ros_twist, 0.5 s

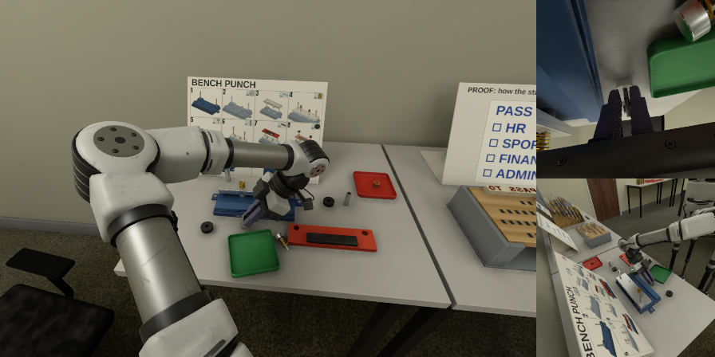R 669 91 28, -15 63 -76, -97 -24 -1, 12. Base. Head 5 40. Camera 255 7 515, 76 6 -64, 8 -100 0

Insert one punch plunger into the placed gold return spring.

twist: {linear: {x: 0.000, y: 0.000, z: 0.028}, angular: {x: -0.03, y: 0.00, z: 0.00}}
gripper: {position: 0.000}
cmd_vel: {linear: {x: 0.000, y: 0.000}, angular: {z: 0.000}}
head: {pan: 0.00, tilt: 0.00}
